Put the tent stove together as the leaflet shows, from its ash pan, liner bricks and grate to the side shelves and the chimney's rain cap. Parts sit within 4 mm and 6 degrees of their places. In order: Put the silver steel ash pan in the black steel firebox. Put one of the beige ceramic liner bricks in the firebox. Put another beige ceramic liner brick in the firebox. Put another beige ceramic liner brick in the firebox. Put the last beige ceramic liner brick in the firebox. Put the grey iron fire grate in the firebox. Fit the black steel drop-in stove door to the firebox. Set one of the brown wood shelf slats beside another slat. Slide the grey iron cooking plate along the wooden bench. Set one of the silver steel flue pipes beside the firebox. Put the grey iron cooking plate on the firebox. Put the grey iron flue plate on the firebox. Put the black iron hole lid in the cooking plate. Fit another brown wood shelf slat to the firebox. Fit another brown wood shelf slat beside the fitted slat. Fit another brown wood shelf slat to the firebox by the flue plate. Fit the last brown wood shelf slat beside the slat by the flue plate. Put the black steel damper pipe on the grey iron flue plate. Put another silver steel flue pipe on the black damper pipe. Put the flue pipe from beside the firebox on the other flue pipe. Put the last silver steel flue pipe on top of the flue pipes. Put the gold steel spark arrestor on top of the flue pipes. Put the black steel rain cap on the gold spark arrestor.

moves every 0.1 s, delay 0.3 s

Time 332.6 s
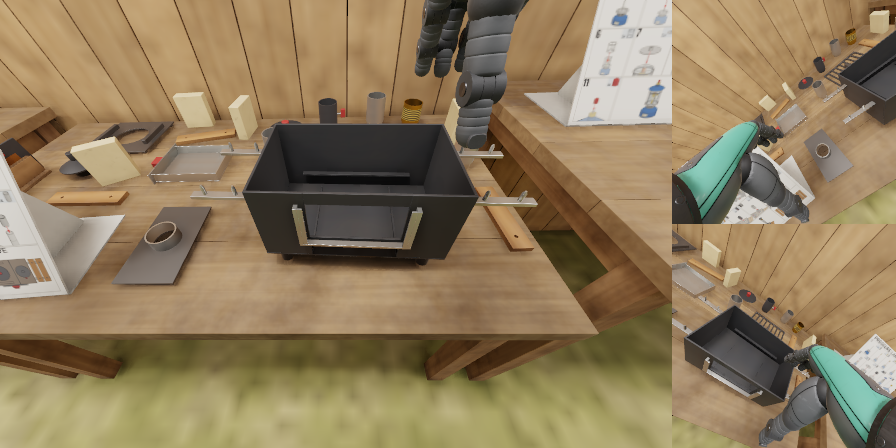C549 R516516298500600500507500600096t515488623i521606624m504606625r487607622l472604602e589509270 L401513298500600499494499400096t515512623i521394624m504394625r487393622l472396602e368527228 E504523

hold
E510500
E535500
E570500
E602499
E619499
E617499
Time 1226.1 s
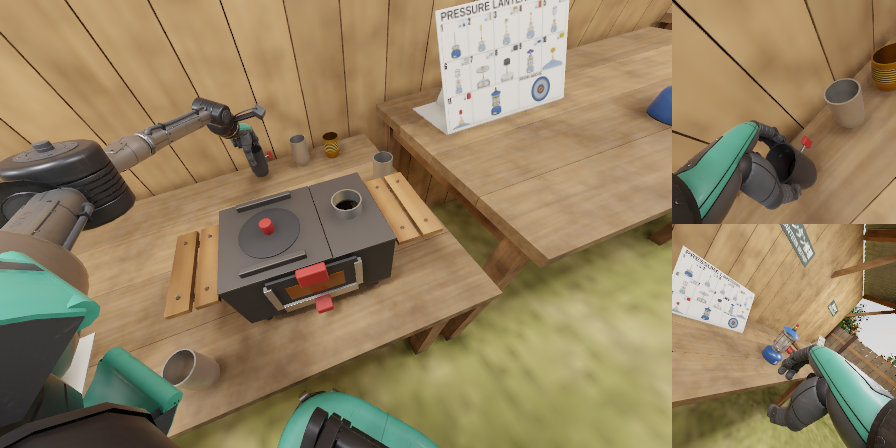C550 R639537287520588543537453580046t516516624i524577626m506577625r490540566l479540559e609532167 L418608417500600500511500401047t515487625i524425626m506426625r490457556l478458551e408542311 E526537

hold
hold
L501499500
hold
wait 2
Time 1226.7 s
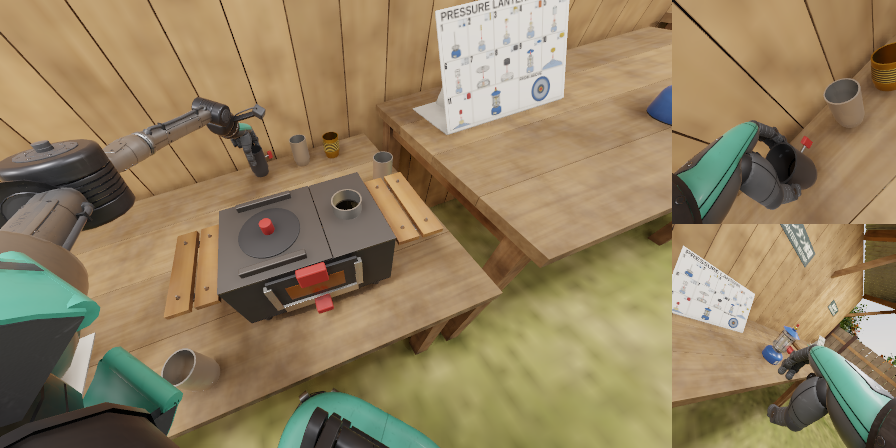C550 R639537287520588543537453580046t516516624i524577626m506577625r490540566l479540559e609532167 L418608417500600500511500401047t515487625i524425626m506426625r490457556l478458551e408542310 E526537

L501484498500503500500
L503470496501507500500
L507456490502511500500
L514453482501515500500
L523452472502520499500
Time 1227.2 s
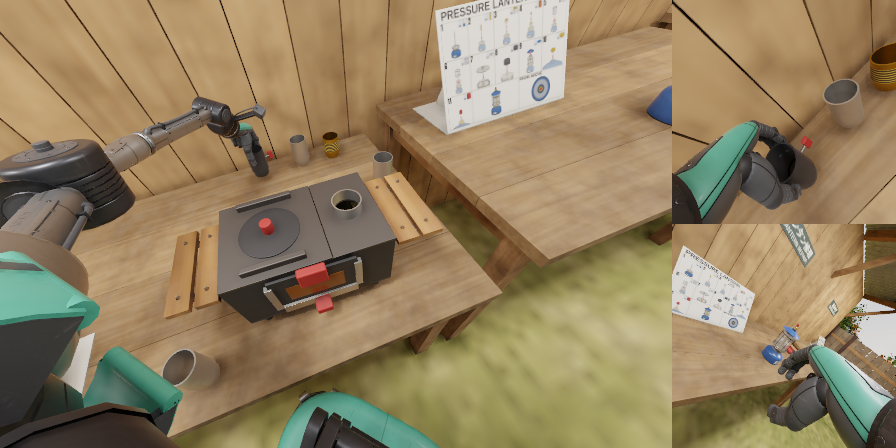C550 R639537287520588543537453580046t516516624i524577626m506577625r490540566l479540559e609532167 L419606417500600500510500400047t515487625i524425626m506426625r490457556l478458551e407542310 E526537

L530457462502524499500
L535465455502528499500
L539472451502530499500
L541476450502531498500
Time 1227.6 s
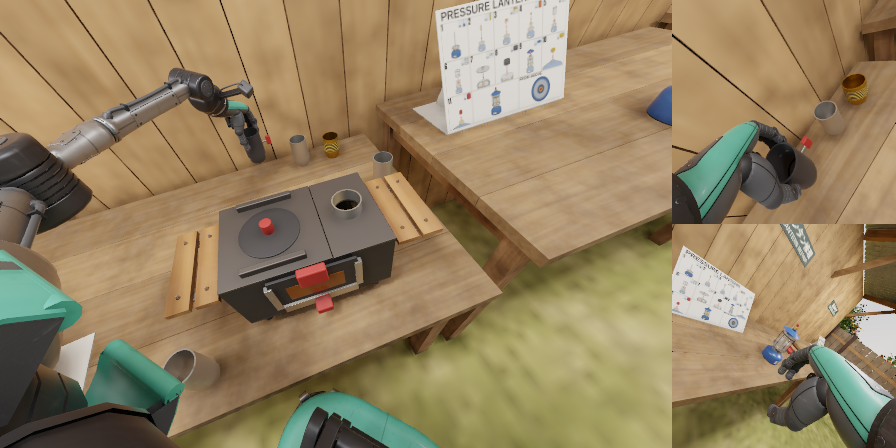C550 R639537287520588543537453580046t516516624i524577626m506577625r490540566l479540559e609532167 L424588410500600502489502401047t515487625i524425626m506426625r490457556l478458551e397536304 E526537

L541478449502531498500
L541478449502531498500
L541478449502531497500
L541478450501531497500
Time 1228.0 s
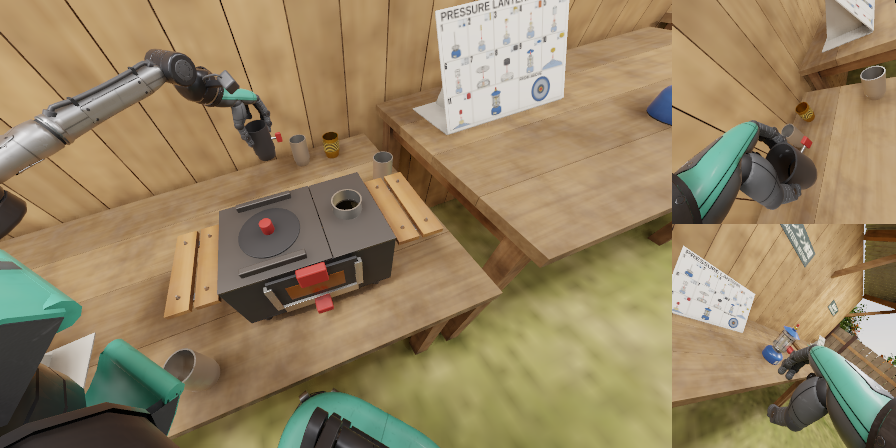C550 R639537287520588543537453580046t516516624i524577626m506577625r490540566l479540559e609532167 L440576392503600506451506413047t515487625i524425626m506426625r490457556l478458551e387533294 E526537

L541479450501531497500
L542478450500531497500
L541479450500531497500
L541479451500531496500
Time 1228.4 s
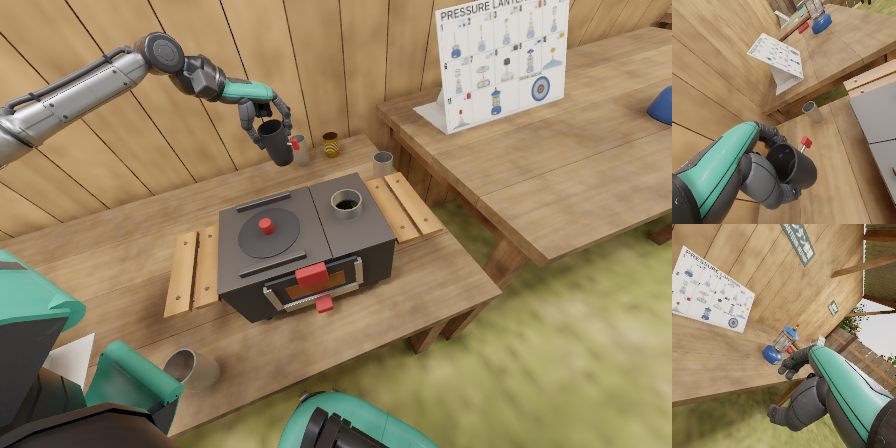C550 R639537287520588543537453580046t516516624i524577626m506577625r490540566l479540559e609532167 L456567371508599507419511442047t515487625i524425626m506426625r490457556l478458551e383531288 E526537

L541480452500530496500e510499515
L538484455499528497500e511496516
L534490460499525497500e513498516
L526502469499520498500
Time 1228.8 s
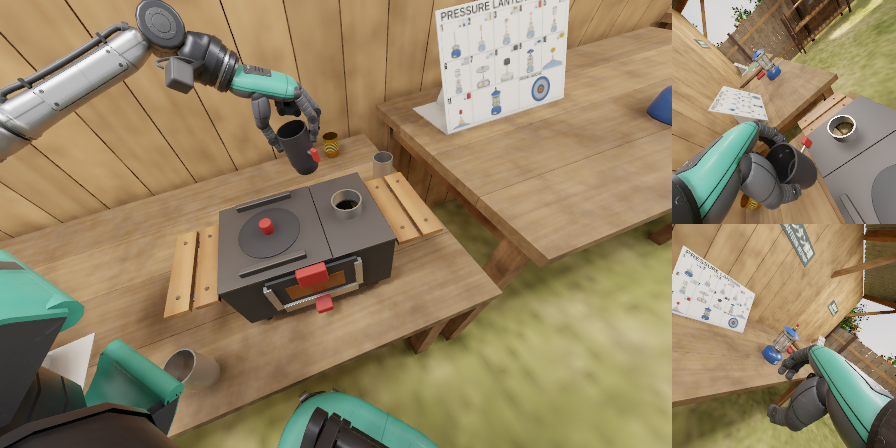C550 R639537287520588543537453580046t516516624i524577626m506577625r490540566l479540559e609532167 L473559351514599504403515481047t515487625i524425626m506426625r490457556l478458551e384531290 E526537

L519510477499515498500
L510510488499509499500
L504504495
hold
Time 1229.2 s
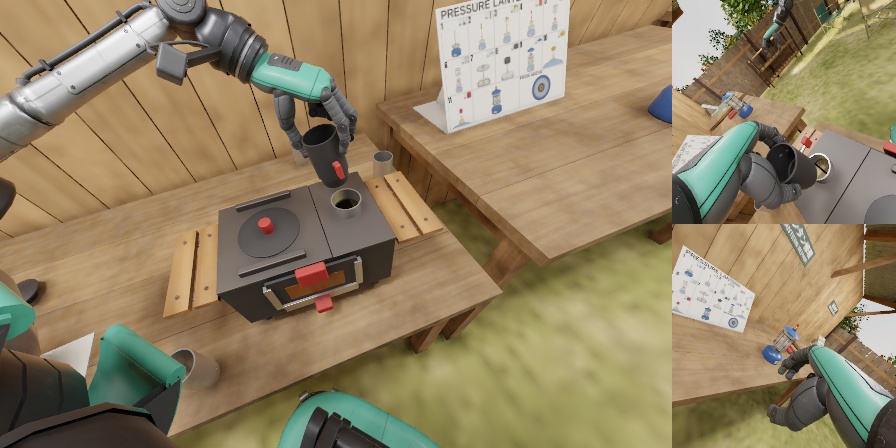C550 R639537287520588543537453580046t516516624i524577626m506577625r490540566l479540559e609532167 L487555335518598498403518515047t515487625i524425626m506426625r490457556l478458551e388530296 E526537

hold
L500499500
L501501500499499500500i497522494m499519494
L502503500498499500500
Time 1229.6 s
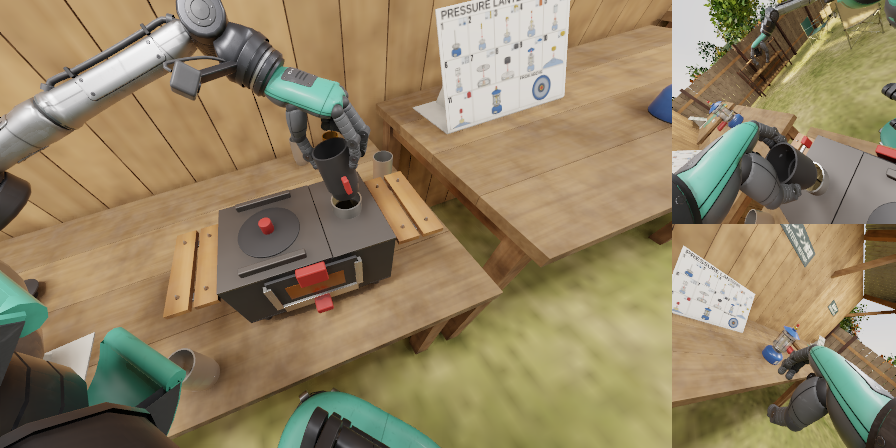C550 R639537287520588543537453580046t516516624i524577626m506577625r490540566l479540559e609532167 L489558331518598496404519523047t515487625i524425626m506426625r490457556l478458551e390531297 E526537

L502505500497499501500
L502505500497499501500
L503505500497499501500
L503505500497499501500
L501504500
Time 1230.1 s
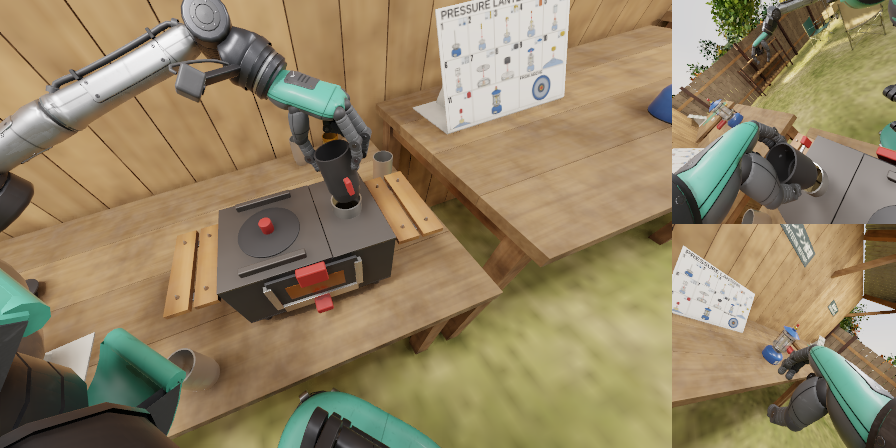C550 R639537287520588543537453580046t516516624i524577626m506577625r490540566l479540559e609532167 L490559331518598494404519521047t515487625i523425626m505426625r490457556l478458551e390531298 E526537

L500503500
L498502501
L496501501
L495500501500500501500
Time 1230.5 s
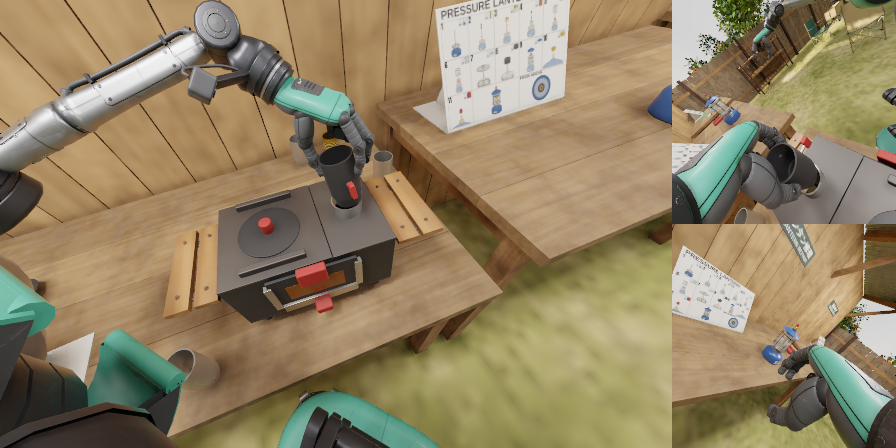C550 R639537287520588543537453580046t516516624i524577626m506577625r490540566l479540559e609532167 L491561331517598490404518519047t515487625i523425626m505426625r490457556l478458551e391532299 E526537

L500500500501500505500
L505500499502500509500
L507500498502500510500
L507500497502500509500
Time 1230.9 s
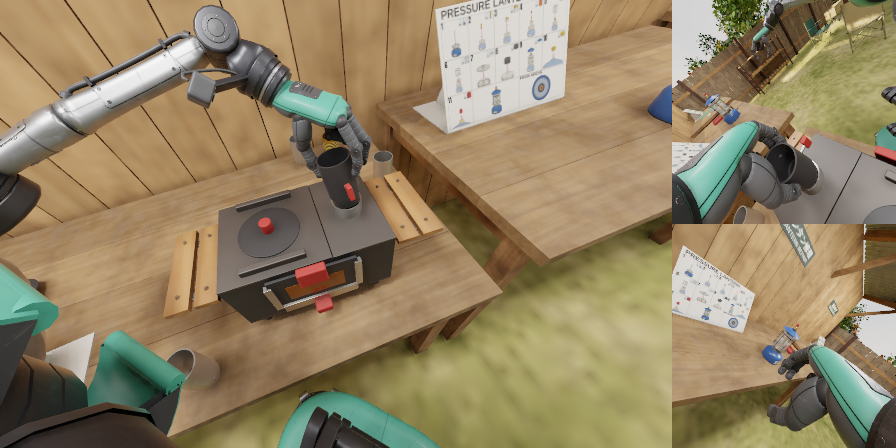C550 R639537287520588543537453580046t516516624i524577626m506577625r490540566l479540559e609532167 L490562332516598490404518519047t515487625i523425626m505426625r490457556l478458551e391532298 E526537

L507500497503500508500
L505502498502500506500
L503503499
L501505500500500501500
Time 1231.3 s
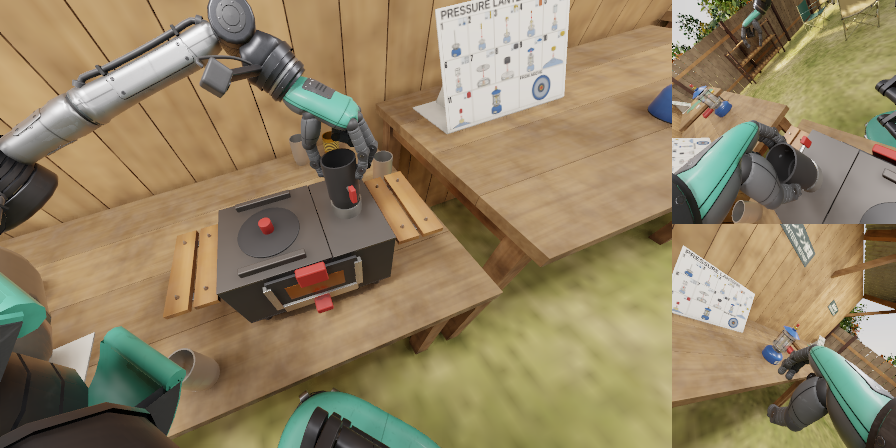C550 R639537287520588543537453580046t516516624i524577626m506577625r490540566l479540559e609532167 L491563331504600493402505520047t515487625i523425626m505426625r490457556l478458551e395531302 E526537

L500505500
L500506500
L500505500
L500503499t502459488
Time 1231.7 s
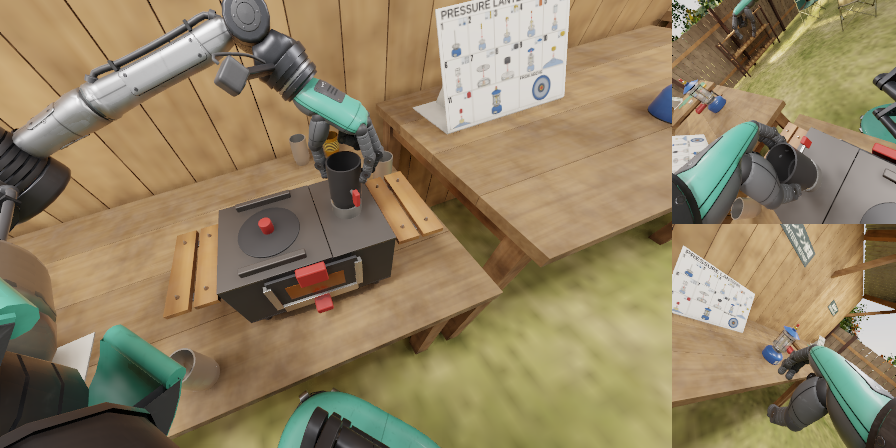C550 R639537287520588543537453580046t516516624i524577626m506577625r490540566l479540559e609532167 L493564331498600494402499520047t515487625i523425626m505426625r490457556l478458551e397531304 E526537

L500501499
hold
hold
L500499500501501499500
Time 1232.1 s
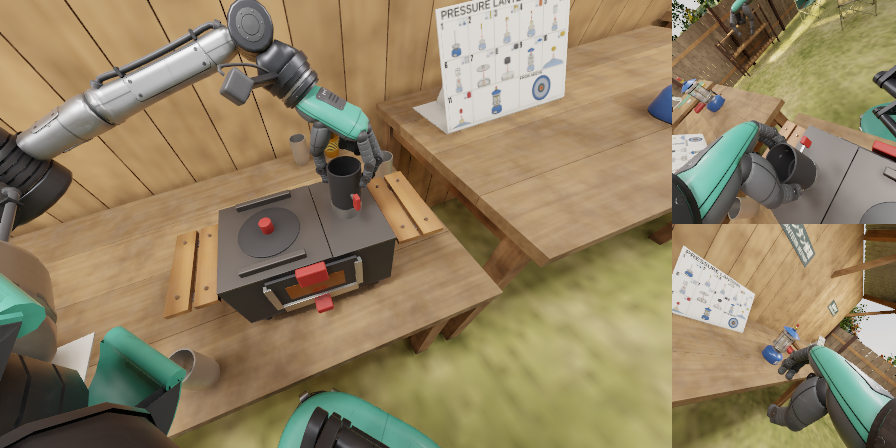C550 R639537287520588543537453580046t516516624i524577626m506577625r490540566l479540559e609532167 L493566331498600494402499520047t515487625i523425626m505426625r490457556l478458551e397532304 E526537

L499499499502502499500
L499499498503503499500
L499499498503503500500
L499499499
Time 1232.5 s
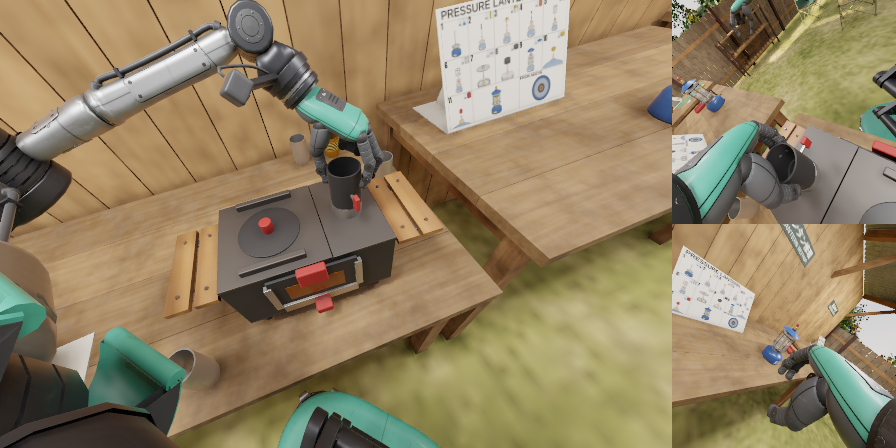C550 R639537287520588543537453580046t516516624i524577626m506577625r490540566l479540559e609532167 L493566331499600495402500520047t515487625i523425626m505426625r490457556l478458551e397532304 E526537

L499499499
hold
hold
hold
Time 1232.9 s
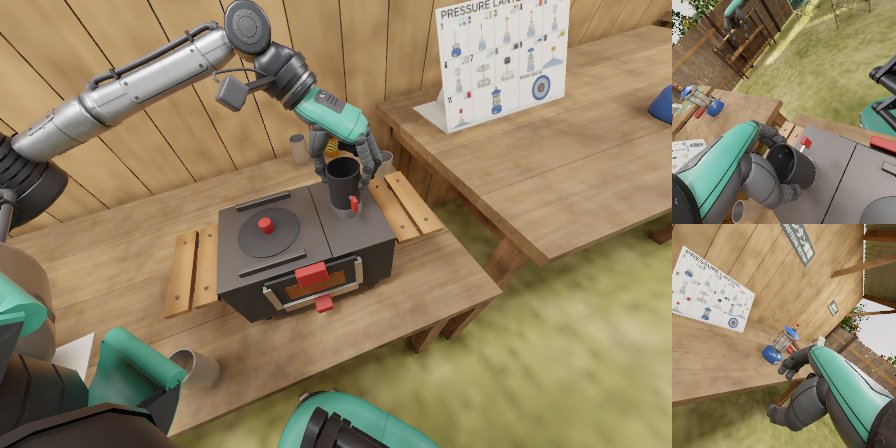C550 R639537287520588543537453580046t516516624i524577626m506577625r490540566l479540559e609532167 L492566331499600499403499524047t514487625i523425626m505426625r490457556l478458551e396532304 E526537

hold
hold
L499500500
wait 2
Lt502469493i499517496m500515495
Lt500489499i500506499m500505499
Lt500501500i500499500m500499500
Lt500501500m500499500
Lt500501500i499498500m500499500
Lt500502500i500498500m500498500
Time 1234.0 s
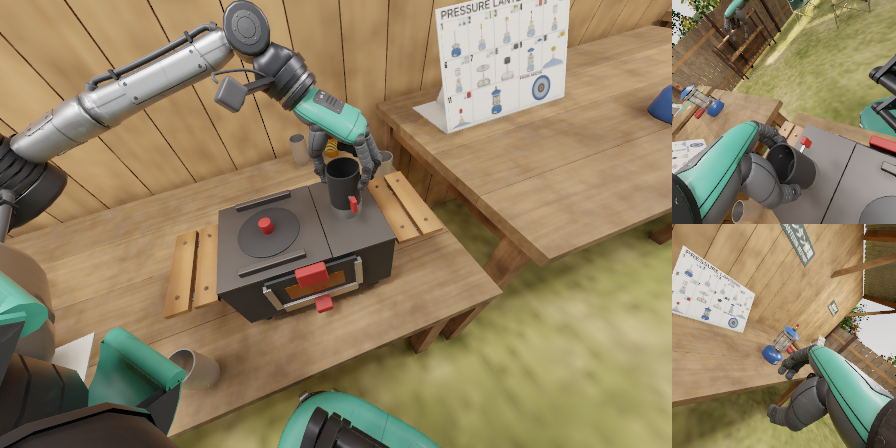C550 R639537287520588543537453580046t516516624i524577626m506577625r490540566l479540559e609532167 L492567330499600498403499523047t514487625i524424626m505426625r490457556l478458551e396532303 E526537

Lt500504500i500495500m500495500r500501501l500501501
Lt501507500i500490500m501488500r500501502
Lt501505500i500492500m501490500r500502506l500501504
Lt501501500m501495500r500501504l501502506
Lr500503504
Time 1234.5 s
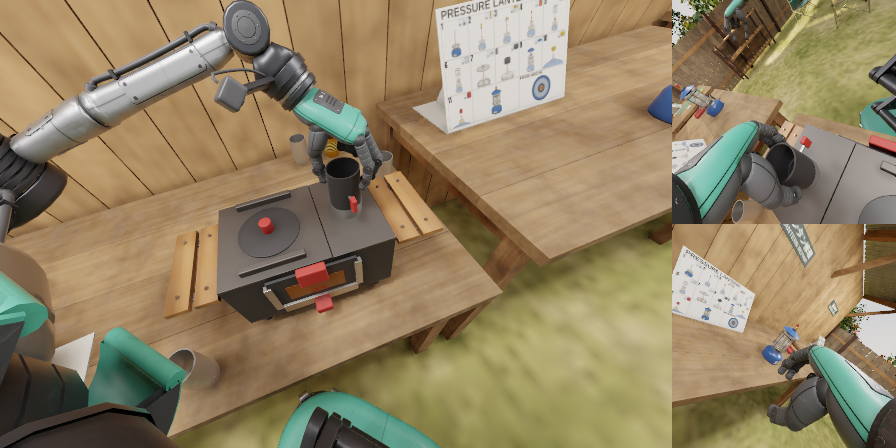C550 R639537287520588543537453580046t516516624i524577626m506577625r490540566l479540559e609532167 L492567330499600498403499523055t514491625i523420626m505422626r490457556l478458551e396532303 E526537

Lr500501505l500500503
Ll500500502
Lr500499503
hold
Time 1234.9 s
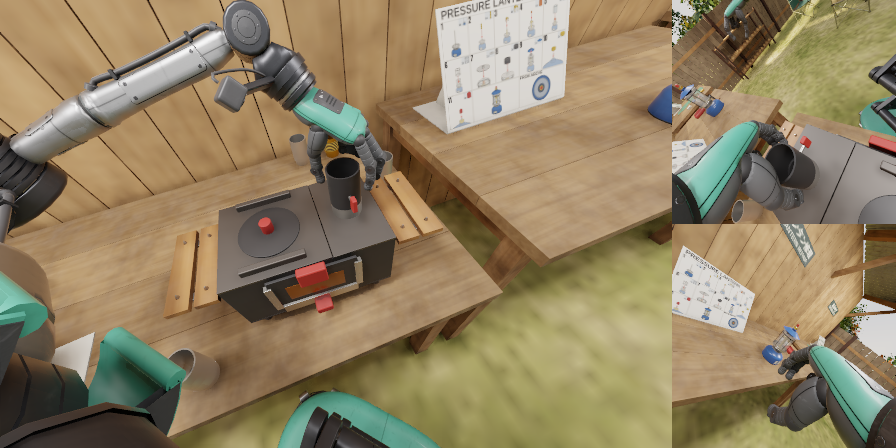C550 R639537287520588543537453580046t516516624i524577626m506577625r490540566l479540559e609532167 L492567330499600498403499524067t515495625i523413626m506413626r490459561l478460557e396532303 E526537

R500498499 Lt500501500i500498500m500498500r500500501l501500501
R499488493 L500496499
R499477485 L500491499
R498471471e493507487 L500485499t500501500l500501500
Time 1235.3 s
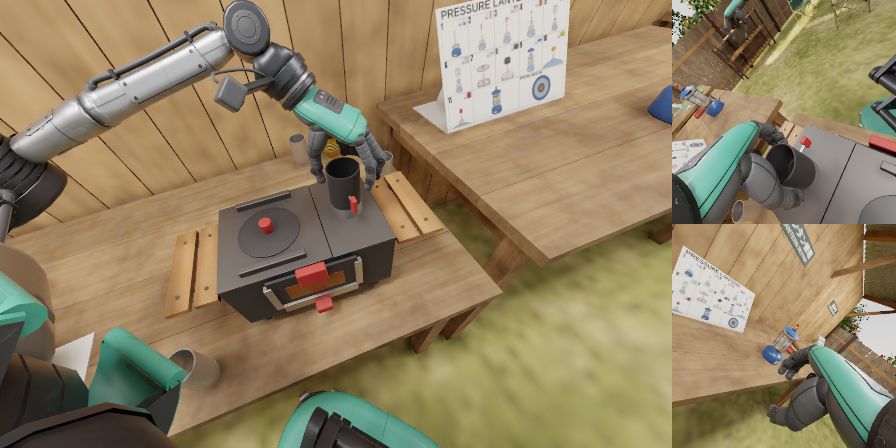C550 R639537287520588543537453580046t516516624i524577626m506577625r490540566l479540559e609532167 L492567330499600498403499524067t515494625i523412626m506413626r490460566l478460559e396532303 E526537

R498471459e489513482 L499480499e503493502
R498472449 L500474499
R497473443 L498470500500499500500
R497476439 L490474505500494500500
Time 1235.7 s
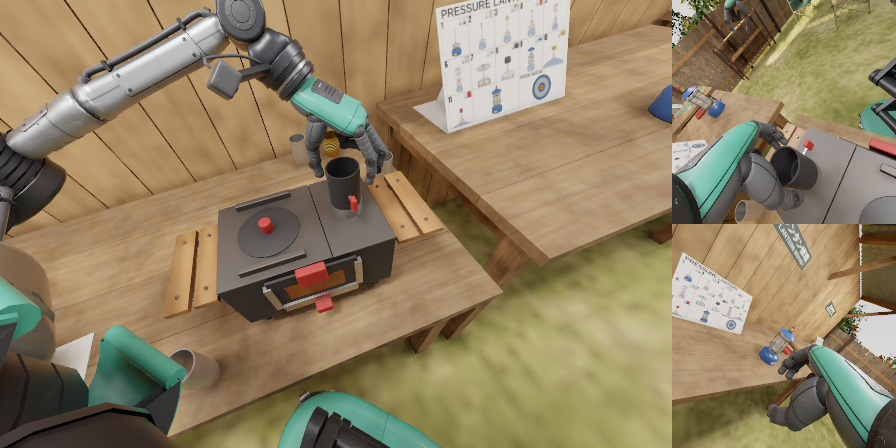C550 R638528278520588543537453580046t516516624i524577626m506577625r490540566l479540559e608533164 L492562330499600498403499524069t515495625i523411626m506411626r490460566l479461559e396531303 E526537

R497477440e484518484 L479478512500488500500
R497479445 L465488520500481499500
R497481451 L455498527500475500500
R498484459 L449506531500472500500
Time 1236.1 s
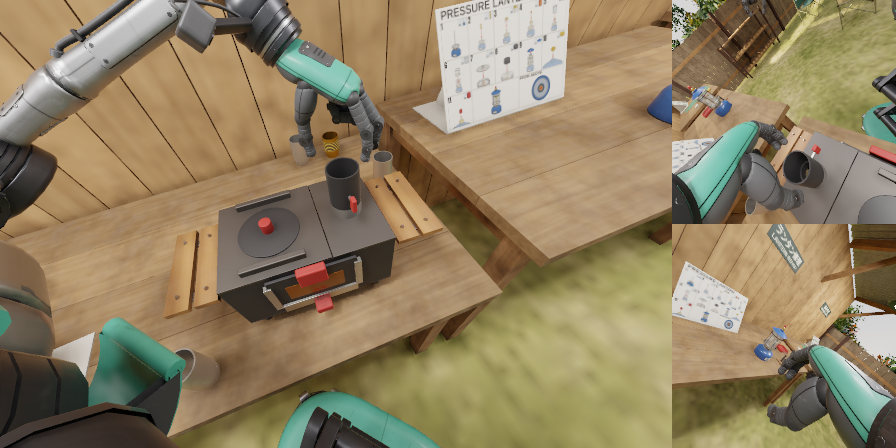C550 R637518255521588543537452579046t516516624i524577626m506577625r490540566l479540559e600540155 L489552332499600499402499518070t515495625i523411626m506411626r490460566l479461559e397528304 E526537

R499487467 L447510532500471500500
R500493481 L446512532500470500500
R500497492499500501500 L446512532501470500500
L445513533501470501500
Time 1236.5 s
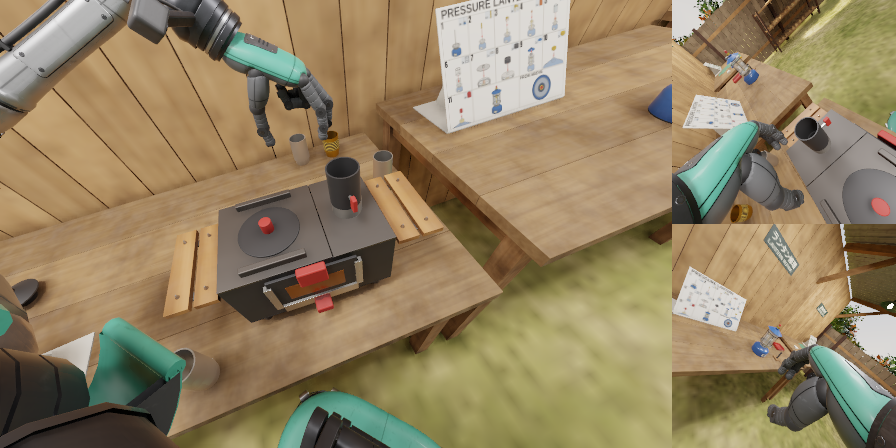C550 R636510236521588543537452580046t516516624i524577626m506577625r490540566l479540559e595545150 L471551343500600498401500483070t515495625i523411626m506411626r490460566l479461559e387529294 E526537

L445513533500470501500
L446513532500470500500
L446512532501469500500
L446513533501469501500
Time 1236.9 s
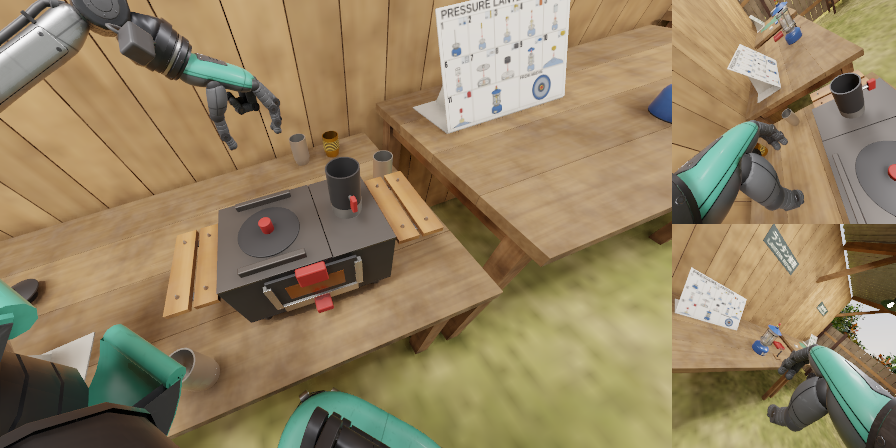C550 R636509233520588543537453580046t516516624i524577626m506577625r490540566l479540559e595546150 L449556356501600499418500443070t515495625i523411626m506411626r490460566l479461559e379529281 E526537

L446513533500470501500
L446514533500470501500e499503502
Re501502502 L447517532501470501500e501504504
L451523530501472501500
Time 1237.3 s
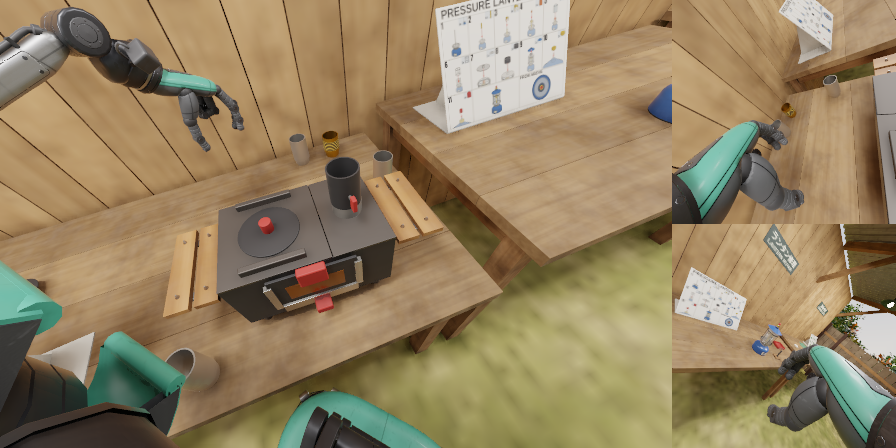C550 R636509233520588542537453580046t516516624i524577626m506577625r490540566l479540559e595545150 L426562369501600499449500414070t515495625i523411626m506411626r490460566l479461559e376529276 E526537

L456531527501474501500
L467537522501479501500
L477539516501483500500
L487538509500488500500
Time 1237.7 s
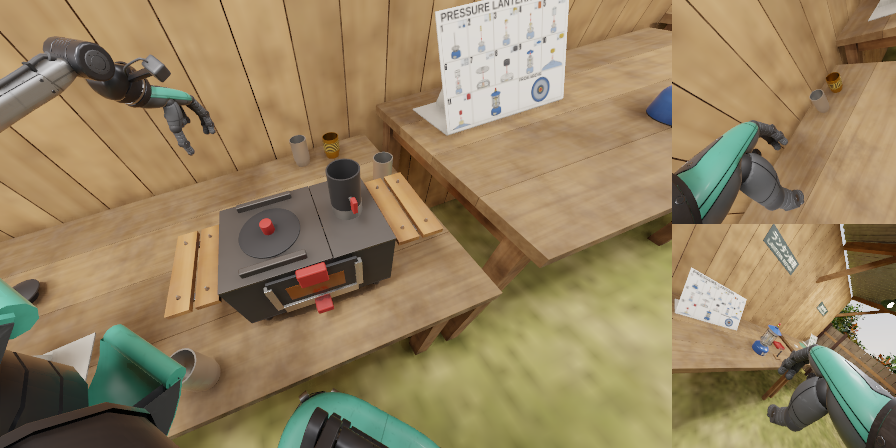C550 R636510233520588543537453580046t516516624i524577626m506577625r490540566l479540559e595547151 L405571382501600499488500401070t515496625i523411626m506411626r490460566l479461559e376530277 E526537

L494532504500492501500
R500500500 L499520502500496501500
hold
hold
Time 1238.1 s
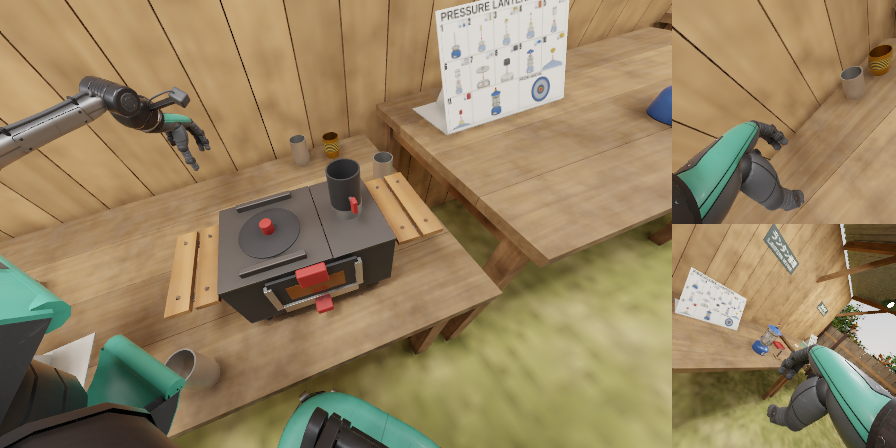C550 R636510233520588542537453580046t516516624i524577626m506577625r490540566l479540559e595547150 L396586387501600500510500401070t515496625i523411626m506411626r490460566l479461559e378531280 E526537

hold
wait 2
L501500500
hold
hold
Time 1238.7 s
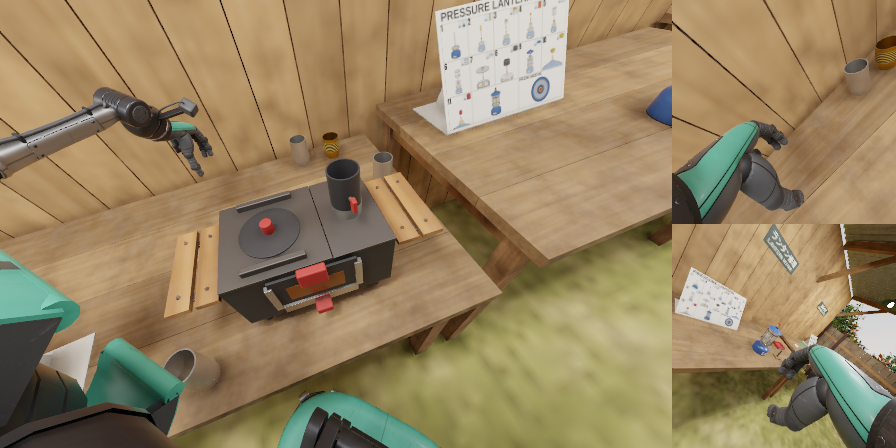C550 R636510233520588542537453580046t516516624i524577626m506577625r490540566l479540559e595547150 L396589388500600500512500401070t515496625i523411626m506411626r490460566l479461559e378531281 E526537

hold
B502498495
L500499500 B510493482
B520486464
B528479448
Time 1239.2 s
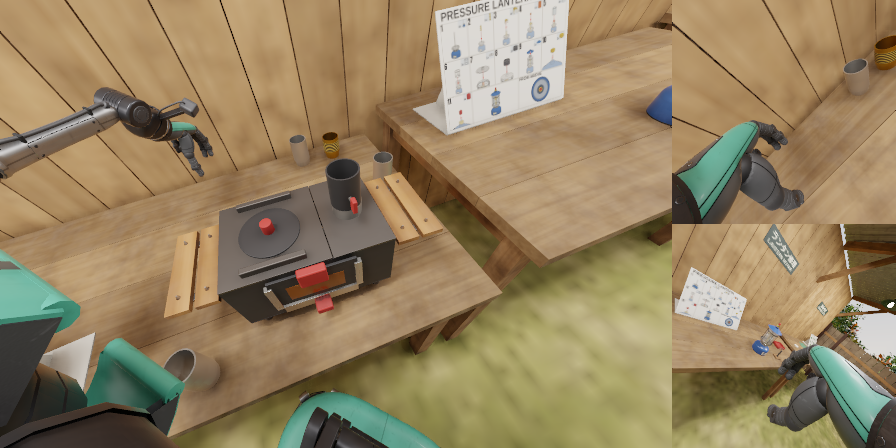C550 R636510233520588542537453580046t516516624i524577626m506577625r490540566l479540559e595547151 L396589388500600500512500401070t515496625i523411626m506411626r490460566l479461559e378532281 E526537

B532475439
B533474437
B530477442
B523482455
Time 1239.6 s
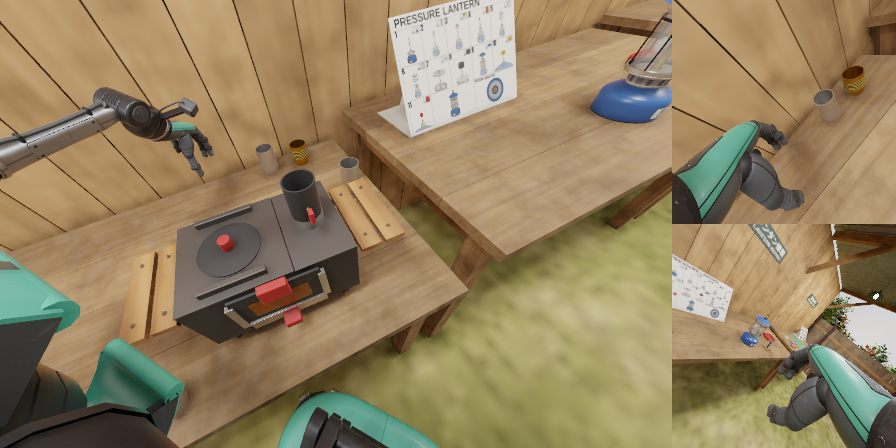C550 R636510233520588542537453580046t516516624i524577626m506577625r490540566l479540559e595546152 L396589388500600500512500401070t515496625i523411626m506411626r490460566l479461559e375531277 E526537

B514490473
hold
hold
hold
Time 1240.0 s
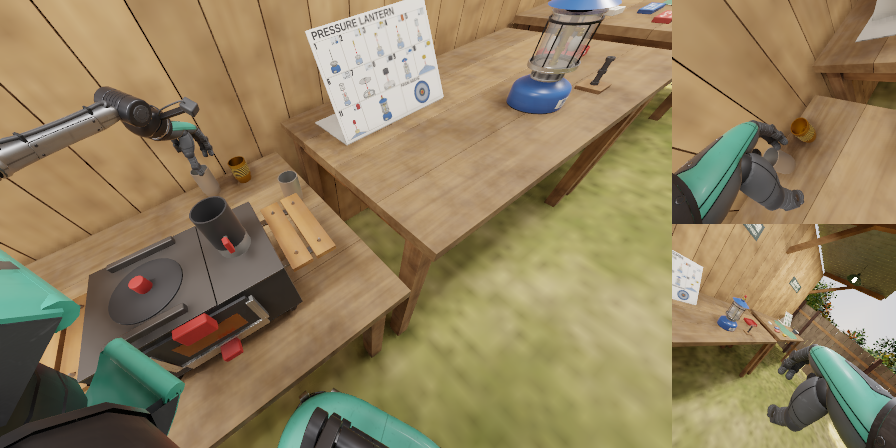C550 R636510233519588542538453580046t516516624i524577626m506577625r490540566l479540559e594546151 L396589388499600500512500401070t515496625i523411626m506411626r490460566l479461559e376531280 E526537

hold
hold
hold
hold
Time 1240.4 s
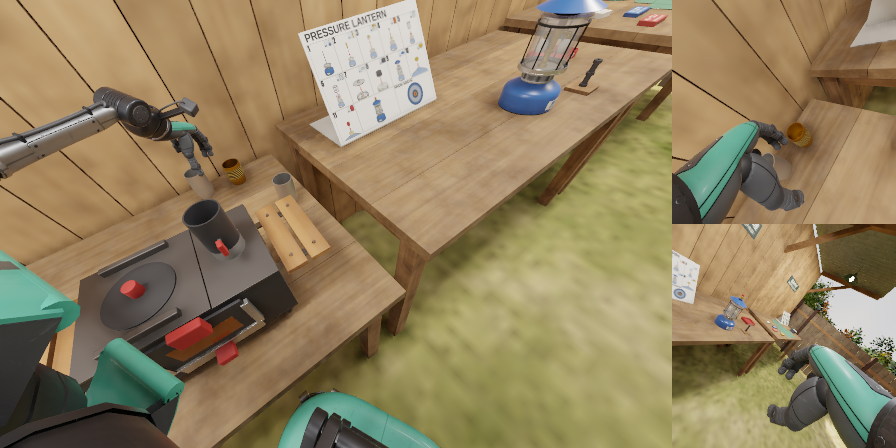C550 R636510233520588543537453580046t516516624i524577626m506577625r490540566l479540559e596547151 L396589388500600500512500401070t515496625i523411626m506411626r490460566l479461559e379532282 E526537

hold
L489501506500494500500
L478502512500488500500
L468503518500482500500
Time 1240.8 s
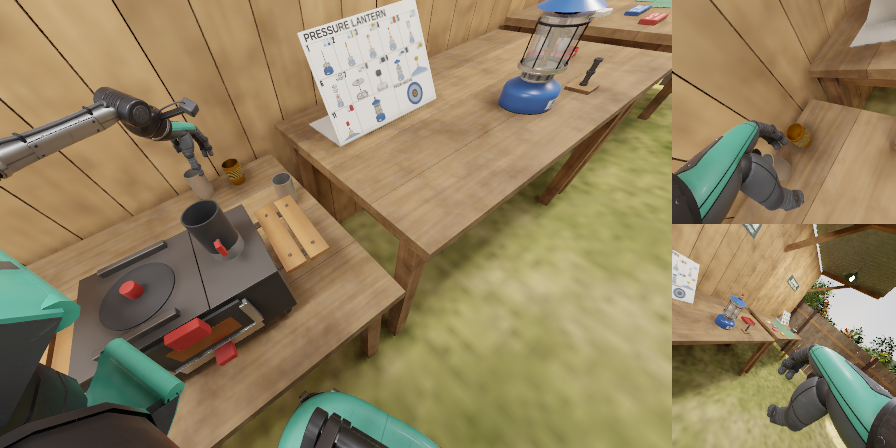C550 R636510233520588542537453580046t516516624i524577626m506577625r490540566l479540559e595547150 L396589388500600500512500401070t515496625i523411626m506411626r490460566l479461559e379532281 E526537

L462505521500479500500
L461508522500478500500
L463512521500480500500
L471516516500483501500
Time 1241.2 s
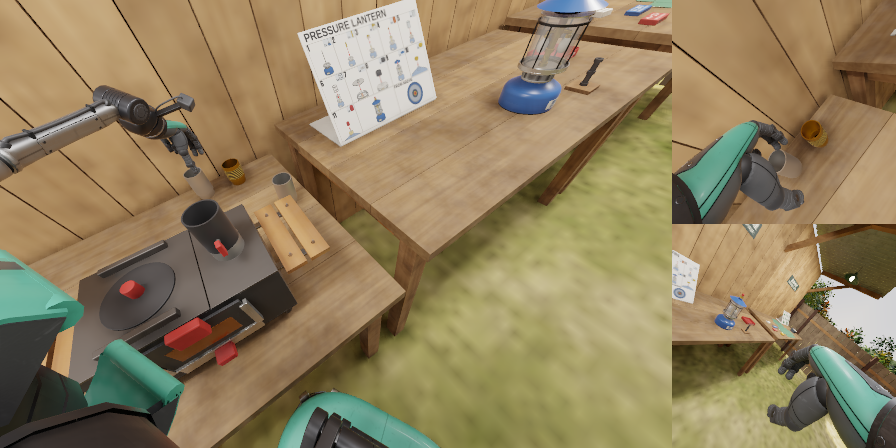C550 R636510233520588542537453580046t516516624i524577626m506577625r490540566l479540559e595547150 L386590393500600500530500405070t515496625i523411626m506411626r490460566l479461559e380532285 E526537

L479518511501487501500
L489513506501493501500
hold
hold
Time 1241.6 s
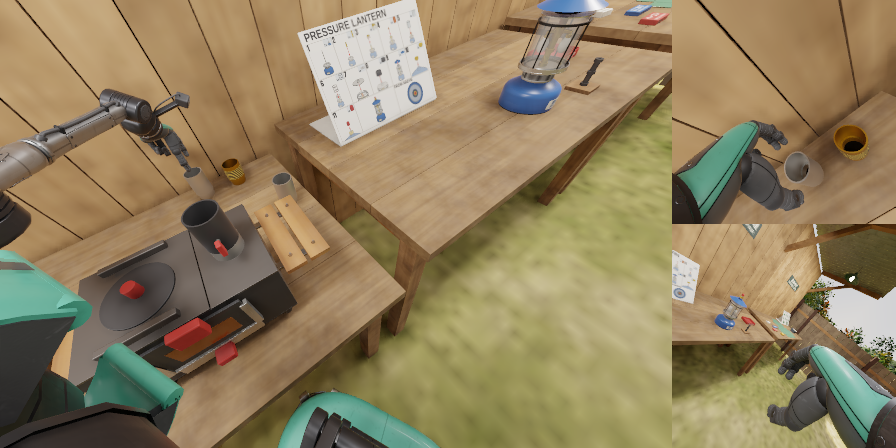C550 R636510233520588542537453580046t516516624i524577626m506577625r490540566l479540559e595547150 L373595401501600499554499416070t515496625i523411626m506411626r490460566l479461559e387535294 E526537

hold
L500511501
L499522503
L500530502
